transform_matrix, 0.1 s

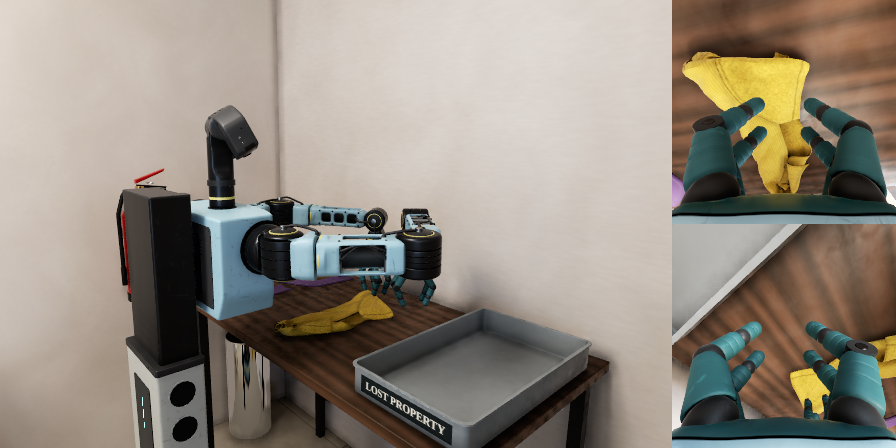R 500 -223 124, 0 0 -100, -82 58 0, 45, tips 19 -31 131, 19 30 131, -19 31 131, -19 -31 131. L 544 -29 96, -1 0 -100, -21 -98 0, 40, tips 19 28 131, 19 -28 131, -19 -28 131, -19 28 131. Base. Camera -434 -1013 562, 63 75 -18, 77 -64 0
right matrix: -0.578 -0.816 0.004 0.500 -0.816 0.578 0.001 -0.223 -0.003 -0.002 -1.000 0.124; gripper: 0.045; thumb: 0.019 -0.031 0.131; index: 0.019 0.030 0.131; middle: -0.019 0.031 0.131; ring: -0.019 -0.031 0.131
left matrix: 0.977 -0.212 -0.012 0.544 -0.212 -0.977 0.001 -0.029 -0.012 0.001 -1.000 0.096; gripper: 0.040; thumb: 0.019 0.028 0.131; index: 0.019 -0.028 0.131; middle: -0.019 -0.028 0.131; ring: -0.019 0.028 0.131
base: 0.000 0.000 0.000

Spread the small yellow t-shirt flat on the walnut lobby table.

right matrix: -0.698 -0.716 0.003 0.498 -0.716 0.698 0.002 -0.227 -0.003 -0.001 -1.000 0.128; gripper: 0.044
left matrix: 0.972 -0.234 0.001 0.551 -0.234 -0.972 -0.001 -0.051 0.001 0.001 -1.000 0.063; index: 0.019 -0.028 0.132; middle: -0.019 -0.028 0.132; ring: -0.019 0.028 0.132
